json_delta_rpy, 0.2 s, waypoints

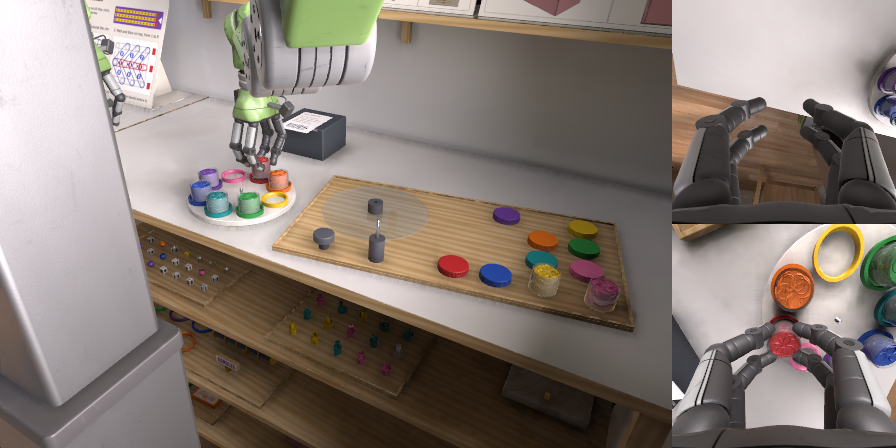R 488 227 853, 0 0 -100, -100 9 0, 18, tips 18 -17 145, 18 17 145, -18 17 146, -18 -17 146. L 328 496 935, 0 0 -100, 23 -97 0, 40, tips 18 28 147, 18 -28 147, -18 -28 146, -18 28 147. Base. Camera -256 -385 1277, 74 43 -52, 51 -86 1

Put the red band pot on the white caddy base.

{"right": {"position": {"x": -0.1, "y": -0.7, "z": -8.0}, "grip": 0.03, "thumb": {"thumb_x": -0.3, "thumb_y": 10.8, "thumb_z": -4.1}, "index": {"index_x": 1.0, "index_y": -16.0, "index_z": -6.0}, "middle": {"middle_x": 1.0, "middle_y": -17.9, "middle_z": -7.0}, "ring": {"ring_x": 1.0, "ring_y": 17.0, "ring_z": -7.0}}, "left": {"position": {"x": -0.2, "y": 0.0, "z": 0.0}, "rotation": {"roll": -0.3, "pitch": 0.1, "yaw": -0.7}, "thumb": {"thumb_x": -0.1, "thumb_y": 0.2, "thumb_z": 0.3}, "index": {"index_x": 0.0, "index_y": 0.4, "index_z": -0.2}, "middle": {"middle_x": 0.0, "middle_y": -0.3, "middle_z": 0.1}, "ring": {"ring_x": 0.0, "ring_y": 0.6, "ring_z": 0.2}}, "base": {"forward": -0.3, "left": 0.0, "turn_left": 0.0}}
